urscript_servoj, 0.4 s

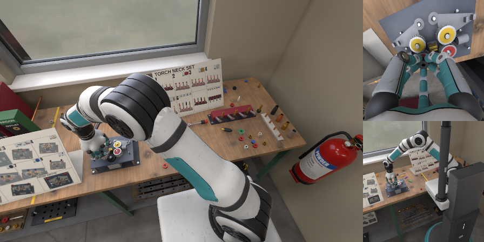R joints -48 43 88 0 49 -149, 460 450 975, 0 0 -100, -96 -29 0, 19, tips 0 -18 147, 17 -6 147, 11 14 147, -10 14 147, -17 -6 146. Torso joints 763. Base. Camera 15 173 1701, 59 -14 -80, -23 -97 0
servoj([-0.8435, 0.7436, 1.5414, -0.0037, 0.8536, -2.5933])
rq_move(224)
set_thumb([0.000, -0.018, 0.147])
set_index([0.017, -0.006, 0.147])
set_middle([0.011, 0.014, 0.147])
set_ring([-0.010, 0.014, 0.147])
set_little([-0.017, -0.006, 0.146])
set_torso([0.763])
set_base([0.000, 0.000, 0.0000])

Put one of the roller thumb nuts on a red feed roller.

servoj([-0.8422, 0.7564, 1.5411, -0.0036, 0.8408, -2.5945])
rq_move(248)
set_thumb([0.000, -0.009, 0.142])
set_index([0.004, -0.002, 0.140])
set_middle([0.002, 0.005, 0.140])
set_ring([-0.001, 0.003, 0.140])
set_little([-0.006, -0.003, 0.141])
set_base([0.000, 0.000, -0.0001])
